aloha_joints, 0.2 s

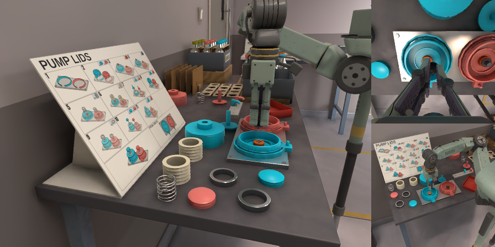R joints 42 110 -72 125 116 -93 102, 549 158 89, 0 -1 -100, -26 -96 1, 10. Torso joints 571. Base. Camera 712 797 315, 4 -94 -35, -100 -3 -2
[0.726, 1.916, -1.255, 2.175, 2.033, -1.625, 1.784, 0.08, 0.571, 0.000, 0.000, 0.000]

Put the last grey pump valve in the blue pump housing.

[0.676, 1.884, -1.263, 2.171, 2.001, -1.636, 1.826, 0.07, 0.572, 0.000, 0.000, 0.000]
